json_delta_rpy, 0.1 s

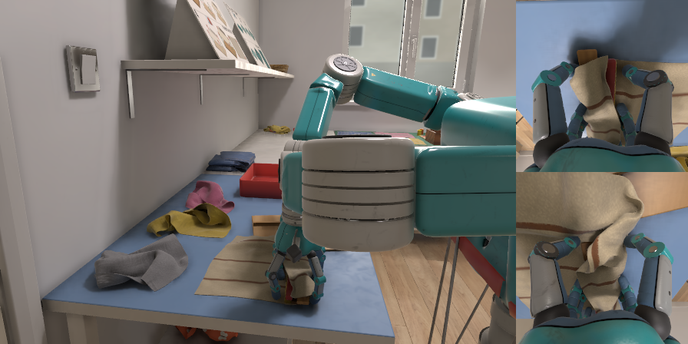R 433 -29 14, 0 0 -100, -71 71 0, 81, tips 0 -47 123, 47 0 123, 0 47 123, -48 0 123. L 432 76 12, 0 0 -100, 71 71 0, 75, tips 0 44 123, 46 0 123, 0 -44 123, -43 0 123. Base. Camera 398 663 371, 17 -95 -24, -98 -18 0

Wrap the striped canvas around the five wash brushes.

{"right": {"grip": 0.49, "thumb": {"thumb_x": 0.0, "thumb_y": 1.6, "thumb_z": -0.5}, "index": {"index_x": -2.1, "index_y": 0.0, "index_z": -0.5}, "middle": {"middle_x": 0.0, "middle_y": -1.6, "middle_z": -0.5}, "ring": {"ring_x": 1.6, "ring_y": 0.0, "ring_z": -0.5}}, "left": {"grip": 0.44, "thumb": {"thumb_x": 0.0, "thumb_y": -1.6, "thumb_z": -0.1}, "index": {"index_x": -2.5, "index_y": 0.0, "index_z": -0.1}, "middle": {"middle_x": 0.0, "middle_y": 2.2, "middle_z": -0.1}, "ring": {"ring_x": 2.5, "ring_y": 0.0, "ring_z": -0.1}}}
